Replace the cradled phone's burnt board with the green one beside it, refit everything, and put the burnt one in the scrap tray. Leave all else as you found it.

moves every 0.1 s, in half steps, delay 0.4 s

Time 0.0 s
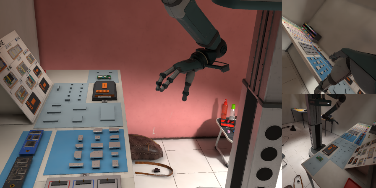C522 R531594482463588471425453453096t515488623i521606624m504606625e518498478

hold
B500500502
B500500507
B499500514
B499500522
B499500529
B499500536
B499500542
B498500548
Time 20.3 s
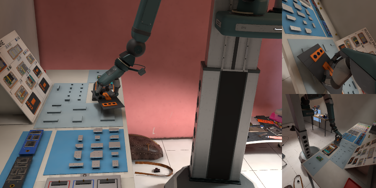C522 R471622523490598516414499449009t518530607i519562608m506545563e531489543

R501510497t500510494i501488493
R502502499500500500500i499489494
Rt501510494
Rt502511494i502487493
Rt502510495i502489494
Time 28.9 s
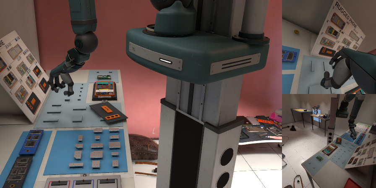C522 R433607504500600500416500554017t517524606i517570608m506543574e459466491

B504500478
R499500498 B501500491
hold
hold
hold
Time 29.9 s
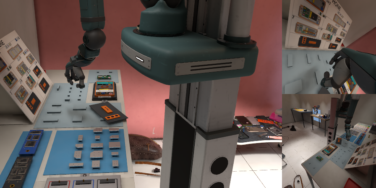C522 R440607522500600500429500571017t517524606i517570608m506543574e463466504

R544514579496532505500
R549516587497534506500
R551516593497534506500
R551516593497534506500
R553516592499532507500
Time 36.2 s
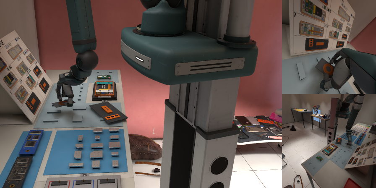C522 R426624510487599491433498574024t516519607i516573608m506545563e448485499

R496520493
hold
hold
R500500500
hold
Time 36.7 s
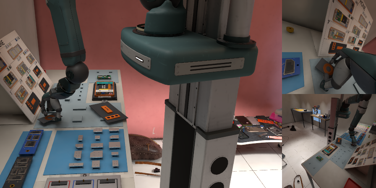C522 R420632498488599489424498565024t516520607i516573608m506545563e441494493

Rt500505499i501495499
Rt501500500i500499500
Rt499498500i500502500
Rt498496500i499505499
Rt499496500m500500501
Rt500498500m500499505
Ri500501500m500498507
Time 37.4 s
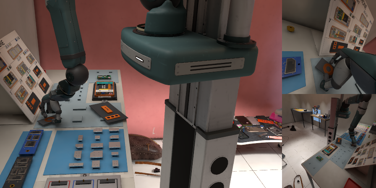C522 R420632498488599489424498565024t517519607i516573608m506545563e441494493

Rm500499507
R501492502m500500506
R501480502m500501504
R511468517500504500500
R526462541500514500500m500500501
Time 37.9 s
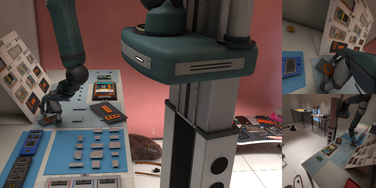C522 R420632498488599489424498565030t516516607i516578607m506543569e441494493

R542468566499522498500m500500501
R554484585499528498500
R561496594499532498500
R566500599498532496500
R564500600498532496500
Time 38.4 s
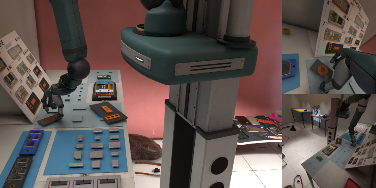C522 R424626503487599489429498570030t516516607i516578607m506543574e447486498

R565500601499532498500
R567498600499530498500
R567498600499530498500
R568500598499528498500
R566500599499526498500
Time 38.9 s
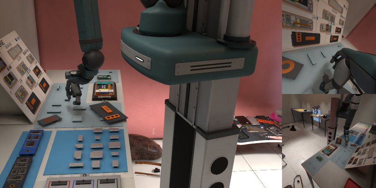C522 R439624528486599491451501587030t516516607i516578607m506543574e462485515

R565500597499526498500
R562500592497524499500
R554502576499518498500
R538502555500512500500
R524502533500508500500
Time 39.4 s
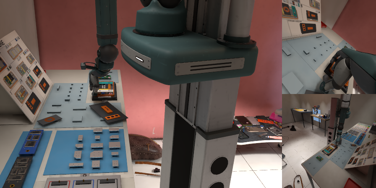C522 R455624553485599493475503597030t516516607i516578607m506543574e478484525

R512502514
hold
hold
hold
hold
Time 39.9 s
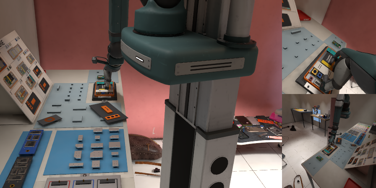C522 R465625568484598493487505599030t516516607i516578607m506544574e486486529

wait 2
R496506497500498500500t501505499i501495500
R493514495
R490518494502496499500i501495500
R491518496t500504500i500495500
R496518497
R499516498
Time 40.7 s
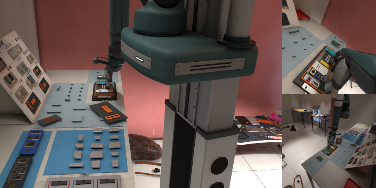C522 R464626568484599493487505599027t516518607i517575608m506544574e485487529

R500508500
hold
R500504500500500500500t501501501
Rt500500501i500496499m500500499
Rt501507499i502491497m500500497
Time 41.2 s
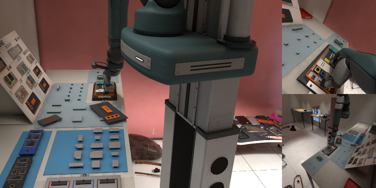C522 R463630567485599494485504599019t516523606i517569607m506543574e484490530

Rt501513496i502487494
Rt501501501i500501501m500500501
Rt500499501i500500501
Rt500506499i501494498m499500500
Rt501512496i502487494m500500497
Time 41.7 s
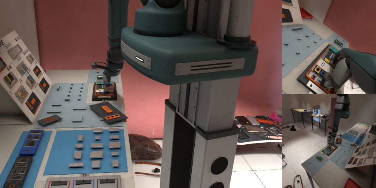C522 R463630567485599494485504599014t517526605i518565606m506544572e484490530

Rt502516494i503485492
Rt501515494m500500497
Rt501517493i503482491m500500497
Rt501516493m500500497
Rt501515494i503483492m500500497
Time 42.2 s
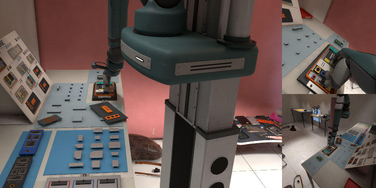C522 R463630567485599493485504599012t517527606i518565607m506543571e484490530

hold
Rt501514494i503484492m500500497
Rt501513494i503485492m500500497
Rt501513495i503486493
Rt501512495m500501498
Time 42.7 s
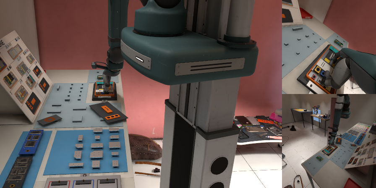C522 R463630567485599494485504599012t517528606i517565608m506544567e484490530

hold
R500502500i502487493m500501499
R498500501t501511495
R498496501
R500494500i502487494
R500490500
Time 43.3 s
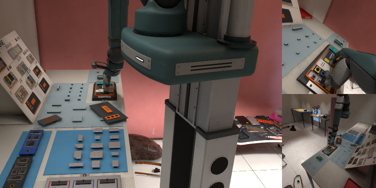C522 R463630567485599494485504599012t518528606i518565608m506545563e484490530

R500490500
Rt500510495i502488494
hold
Ri502489495
Rt500509496
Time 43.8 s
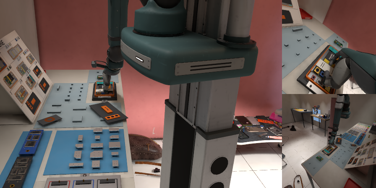C522 R463628567485599494485504599012t518527607i517565608m506545562e484489529

hold
R499492498
R497482495i502490495
R483478480500494500500
R463478461500488500500
